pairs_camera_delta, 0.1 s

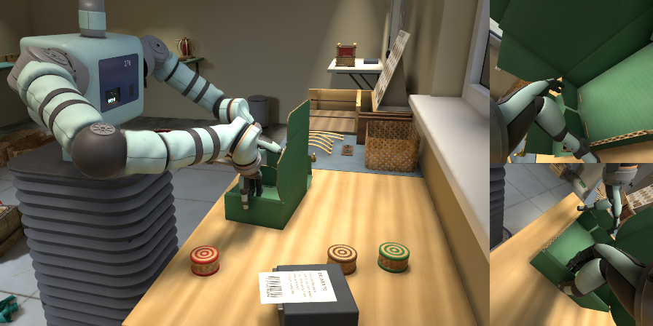R 11 100 954, -4 97 22, 41 -19 89, 21, tips 13 21 104, 18 53 105, 4 55 105. L 76 28 1122, 5 94 35, -100 3 7, 81, tips 12 28 92, 19 -109 90, 3 -108 92. Base. Camera 1279, -2 -94 -35

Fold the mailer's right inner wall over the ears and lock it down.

R: position x=+0 y=+4 z=+0 rotation rx=-1.5 ry=-0.2 rz=+0.6 grip=-5 thumb thumb_x=+0 thumb_y=+1 thumb_z=+0 index index_x=+0 index_y=-4 index_z=-1 middle middle_x=+0 middle_y=-3 middle_z=-1 | L: position x=+1 y=+5 z=+3 rotation rx=+0.2 ry=-0.5 rz=+0.6 thumb thumb_x=+1 thumb_y=-3 thumb_z=+2 index index_x=-1 index_y=+4 index_z=+3 middle middle_x=+0 middle_y=+1 middle_z=+1 | base forward=+0 left=+0 turn_left=+0.0
